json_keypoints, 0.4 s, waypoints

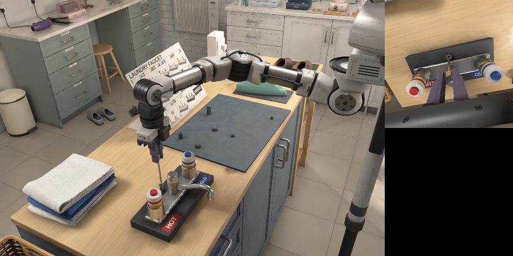R 685 436 180, -1 -1 -100, 6 -100 1, 14. Base. Camera 106 1108 838, 46 -70 -54, -85 -52 -5
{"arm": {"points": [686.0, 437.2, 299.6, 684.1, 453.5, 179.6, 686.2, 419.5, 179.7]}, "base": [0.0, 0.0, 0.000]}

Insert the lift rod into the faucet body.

{"arm": {"points": [685.9, 437.1, 294.3, 684.4, 446.5, 174.3, 685.7, 426.6, 174.4]}, "base": [-0.5, 0.0, -0.001]}
